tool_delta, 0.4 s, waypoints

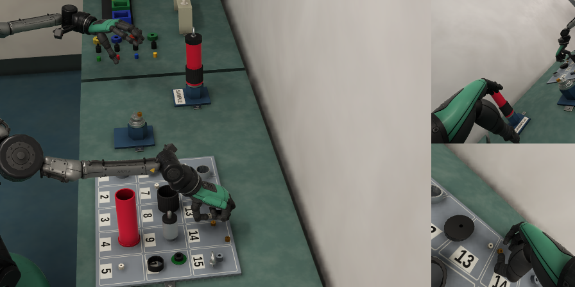R -11 1169 1336, 0 100 -1, 97 0 23, 11, tips 18 28 107, 18 65 108, 7 43 74, -10 40 66, -21 39 59. L -278 1030 1956, 64 70 -32, -63 71 31, 96, tips 15 12 123, 21 -106 124, 4 -106 125, -12 -107 122, -28 -104 102. Base. Camera 1184, 0 58 82, 100 0 0

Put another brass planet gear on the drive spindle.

R499503517500500500500t500500500i500500500m500500500r500500500l501500499 L500500500 B500500500
